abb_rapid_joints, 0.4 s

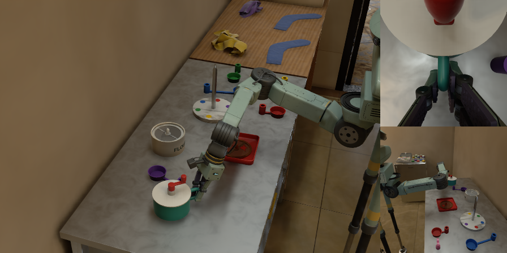R joints 16 102 -87 104 -94 77 52, 685 346 849, 27 22 -94, 62 -78 0, 11. Torso joints 579. Base. Camera 356 1481 1965, 25 -78 -58, -95 -31 1
MoveAbsJ [16.5,101.5,-86.8,104.5,-93.7,77.2,51.6], vmax, fine, tool0;
g_MoveTo 11.0;
Set_torso [579.4];
Set_base [0.0,0.0,0.0];

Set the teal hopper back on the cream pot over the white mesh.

MoveAbsJ [24.7,103.5,-80.0,103.7,-87.2,79.4,37.5], vmax, fine, tool0;
g_MoveTo 0.0;
Set_base [-0.2,-0.1,0.0];
